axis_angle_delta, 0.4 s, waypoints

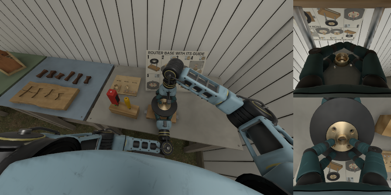R 431 -39 169, 0 0 -100, -10 100 0, 31, tips 18 -24 130, 19 24 131, -19 23 131, -19 -23 131. L 409 -40 111, 99 13 10, -13 99 1, 0, tips 19 9 126, 19 -3 123, -19 -24 130, -19 23 131. Base. Head 10 57. Camera 123 11 651, 53 10 -84, 17 -98 0

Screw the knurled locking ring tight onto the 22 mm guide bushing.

right position: 0.0 0.0 0.0; rotation: -0.49 -0.17 0.85 0.1; gripper: 3.1; thumb: 0.0 0.0 0.0; index: 0.0 0.0 0.0; middle: 0.0 -0.1 0.0; ring: 0.0 0.0 0.0
left position: -0.1 0.0 0.0; rotation: 0.25 -0.95 0.19 0.1; gripper: 0.8; thumb: 0.0 0.2 0.1; index: 0.0 -0.2 0.1; middle: 0.0 2.0 -0.7; ring: 0.0 -1.9 -0.7
head: -0.1 -0.1
